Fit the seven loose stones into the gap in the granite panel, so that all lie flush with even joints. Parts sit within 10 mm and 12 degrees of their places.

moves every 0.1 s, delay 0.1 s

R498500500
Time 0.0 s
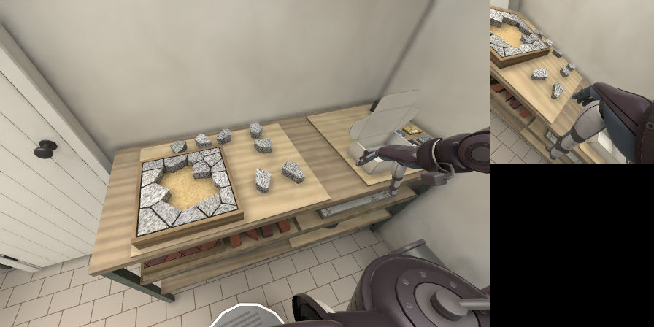C548 R582591322500600500462500592081t513490603i518589604m503590605r489590602l476588586e612539238 E478548

B500497505
B502490517
B504480533
R501501504 B506470549
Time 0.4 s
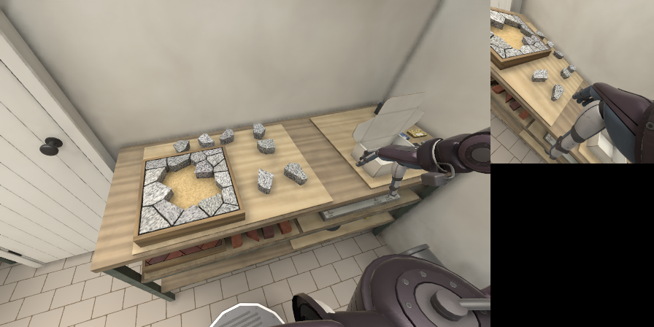C548 R583591323500600501462499592081t513490603i518589604m503590605r489590602l476588586e613540240 E478548

B508464559
B509460566
B509459568
B508462565
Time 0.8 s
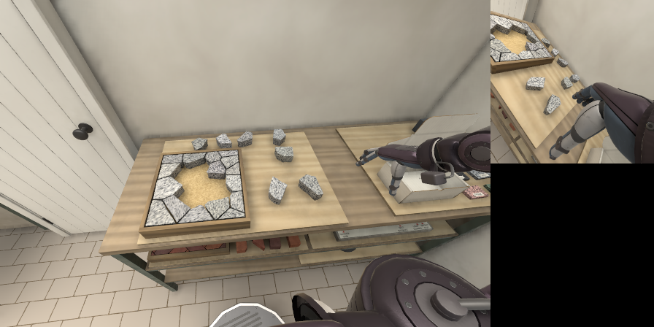C548 R582591322499600500462500592081t513490603i518589604m503590605r489590602l476588586e610540235 E478548

B507466557
B506473545
B504481531
B502491515
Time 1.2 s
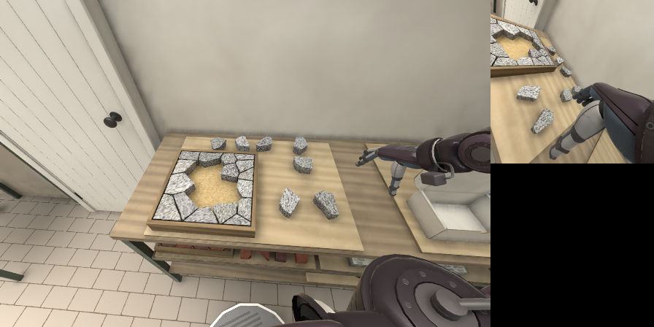C548 R581591322500600500462500592081t513490603i518589604m503590605r489590602l476588586e610539236 E478548

B499495510
B497489519
B495478536
B494469550
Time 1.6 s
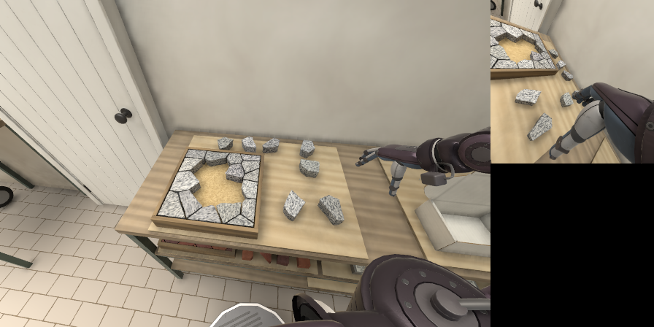C548 R583590322500600501462500592081t513490603i518589604m503590605r489590602l476588586e614539239 E478548

B493463561
B493459566
B492459567
B493462562
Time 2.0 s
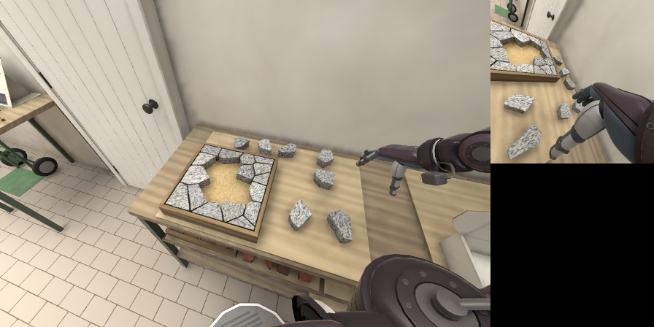C548 R582591322499600500462500592081t513490603i518589604m503590605r489590602l476588586e611539238 E478548

B494467555
B495474543
B497484527
B499494511
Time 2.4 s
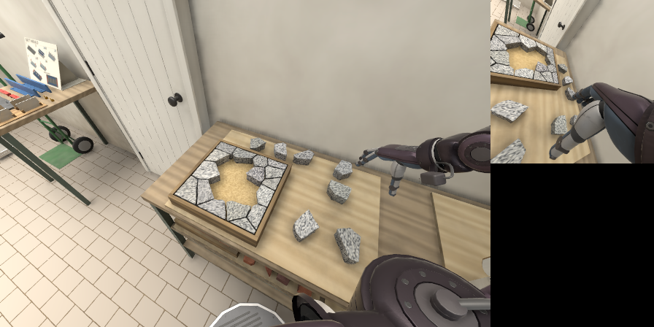C548 R581591322500600500462500592081t513490603i518589604m503590605r489590602l476588586e610539238 E478548

hold
hold
hold
hold
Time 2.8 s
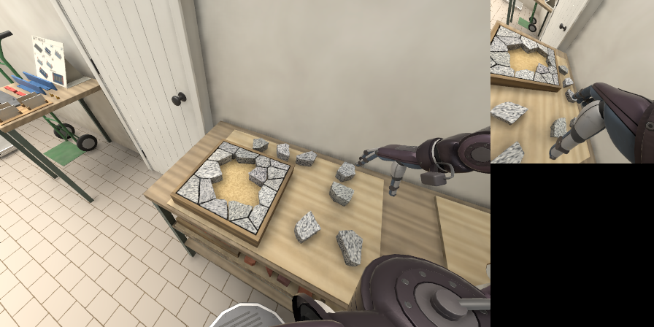C548 R582591322500600500462500592081t513490603i518589604m503590605r489590602l476588586e613539238 E478548

hold
hold
hold
hold
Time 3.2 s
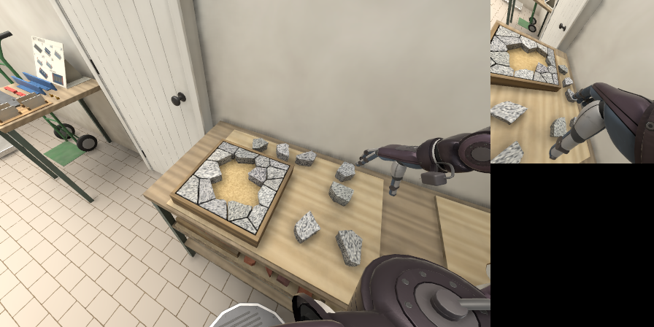C548 R582591322500600500462500592081t513490603i518589604m503590605r489590602l476588586e612539238 E478548

hold
hold
R499502501
R498508500e500509500
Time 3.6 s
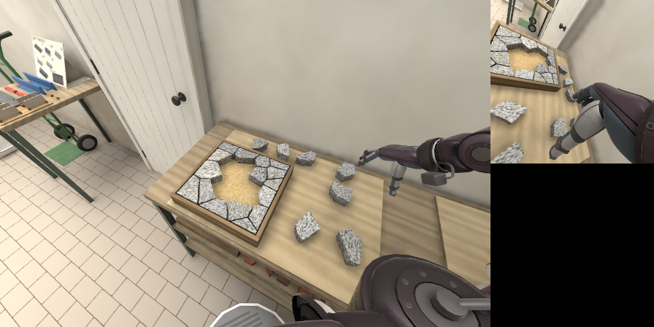C548 R582591322500600500462500592081t513490603i518589604m503590605r489590602l476588586e612539238 E478548

R498516500e500518500
R498523500e500523500
R499527501e500523501
R499527501e500524501
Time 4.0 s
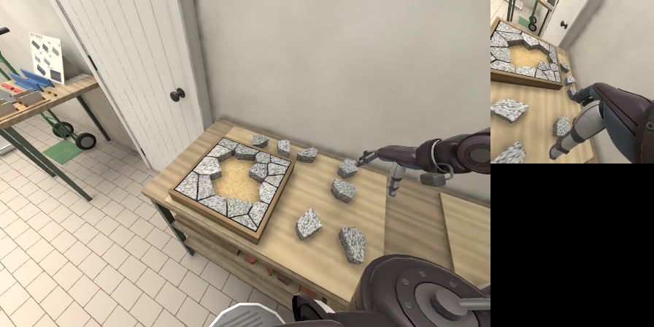C548 R582592322500600500462500592081t513490603i518589604m503590605r489590602l476588586e612538238 E478548

R498524500e500524500
R498522500e500524500
R498518500e500523500
R499511500e500517500
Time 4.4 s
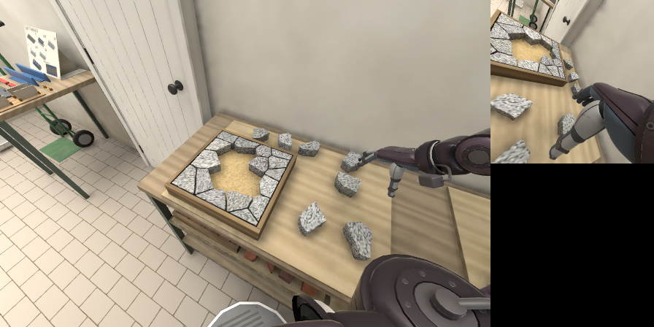C548 R582592322500600500462500592081t513490603i518589604m503590605r489590602l476588586e612539238 E478548

hold
hold
hold
hold
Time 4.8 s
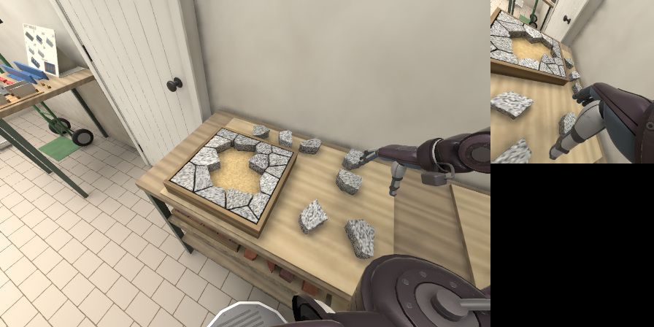C548 R582591322500600500462500592081t513490603i518589604m503590605r489590602l476588586e612540238 E478548

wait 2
Ri501500500r500493501l500499501
Rm501500500r500468497l501483506
Ri502500500m502500500r501447475l505456499
Rr502454458l506447476
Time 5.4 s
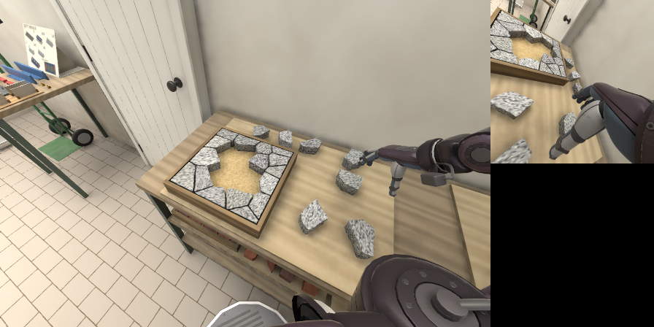C548 R582591322500600500462500592081t513490603i519589604m504590605r489569602l477578590e612540238 E478548

Rr502476461l504464460
Rr501495479l501488466
Rr500500491l500500485
Rr500500495l501500496
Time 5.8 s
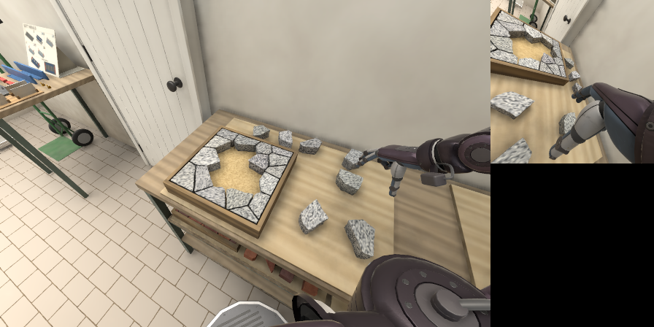C548 R582591322500600500462500592081t513489603i520589604m505590605r492533559l482533552e612540238 E478548

R498501506500501500500t500505501i500492501m500495500l500500498
R496503516500502500500
R495506528500503500500m500495500
R494510539500505500500t500503501i501500500m500499500
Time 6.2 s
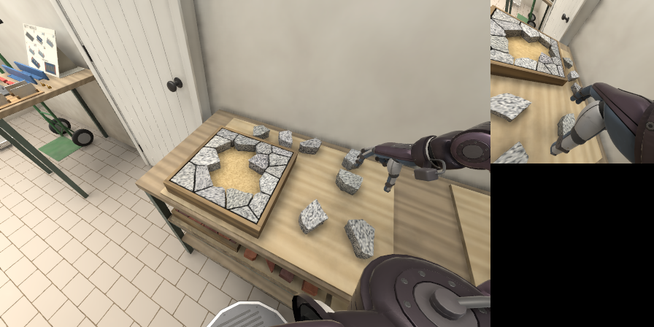C548 R581593328500600500464500593076t513494604i520581605m505585605r492533556l482533550e613540245 E478548

R493514546500506500500t500509501i500497500m500497500r500501499l501500499
R492517549500506499500t500503500i500501500m500497500r500501500l501500500
R493519550500506499500t500507501i499496500m500496500r500500499l500500499
R493521550501507499500t500497499i500501500m500499500r500500501l500500501
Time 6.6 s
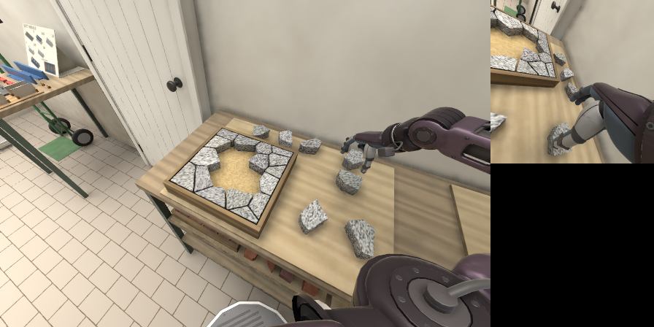C548 R579599348500600499472501596069t513500605i520580605m505582605r492534555l482533550e612545265 E478548

R493522551501507499500
R492522551501507500500
R493523551501506500500i500501500
R493524551501506499500
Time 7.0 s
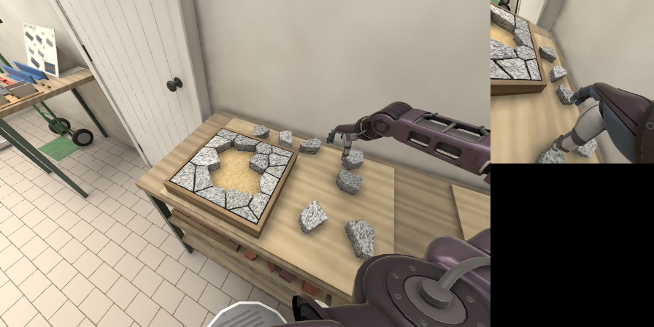C548 R576608366499600499481500598071t513497604i520581605m505581605r492534556l482533551e607551280 E478548

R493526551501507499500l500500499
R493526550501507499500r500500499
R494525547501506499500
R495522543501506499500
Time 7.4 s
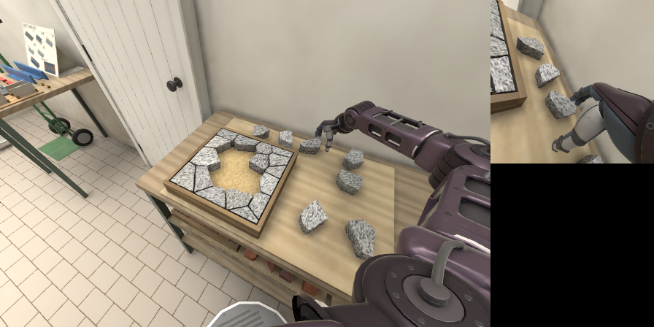C548 R574619387499600499489501599072t513497604i520581605m505581605r492534556l482533550e596561298 E478548

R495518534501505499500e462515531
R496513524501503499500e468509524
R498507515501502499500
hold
